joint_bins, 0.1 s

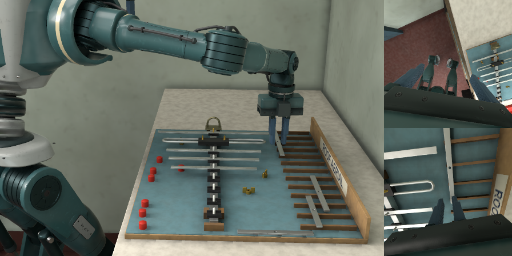R joints 59 80 -73 84 -94 76 -36, 407 -528 63, 0 0 -100, 65 -76 -1, 20. L joints 110 14 -81 101 -68 99 -90, 352 -10 337, 0 0 -100, 0 -100 0, 110. Torso joints 385. Base. Camera -775 -1076 564, 77 54 -34, 57 -82 0

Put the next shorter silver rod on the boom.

139 126 116 124 131 127 132 46 128 128 128 128 128 128 128 255 128 128 128 128
